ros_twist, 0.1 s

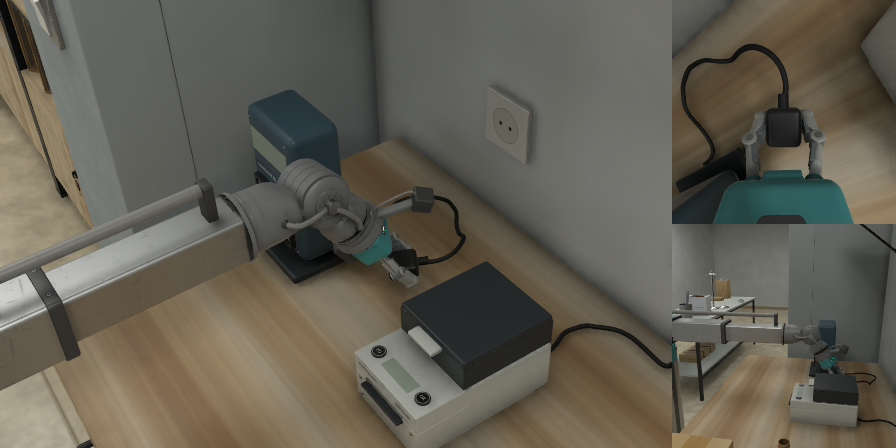R 46 972 40, 10 58 -81, 87 -44 -20, 35. Camera 796 472 838, -69 37 -63, 52 85 -8

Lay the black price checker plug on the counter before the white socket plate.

twist: {linear: {x: 0.001, y: -0.010, z: -0.025}, angular: {x: -0.22, y: 0.07, z: 0.05}}
gripper: {position: 0.001}
